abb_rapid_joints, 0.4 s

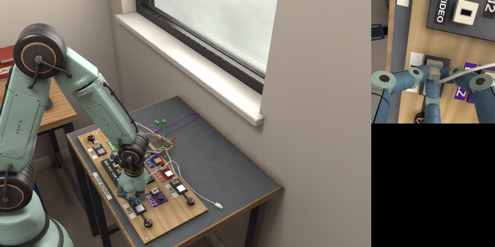R joints 40 11 137 28 31 -24, 234 -169 44, 4 15 -99, 77 -64 -7, 4, tips 0 -12 146, 8 11 145, -5 2 142. Torso joints 228. Base. Camera -279 -744 934, 64 46 -61, 58 -81 0
MoveAbsJ [39.5,11.2,137.1,28.0,31.1,-24.3], vmax, fine, tool0;
g_MoveTo 4.4;
Set_thumb [0.0,-12.3,145.6];
Set_index [7.8,10.5,145.1];
Set_middle [-4.8,2.1,141.6];
Set_torso [227.5];
Set_base [0.0,0.0,0.0];

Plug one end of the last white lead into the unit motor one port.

MoveAbsJ [39.6,11.7,138.1,30.8,28.9,-27.4], vmax, fine, tool0;
g_MoveTo 0.0;
Set_thumb [0.0,0.3,139.2];
Set_index [-5.3,-3.4,135.4];
Set_middle [2.6,-1.5,136.8];
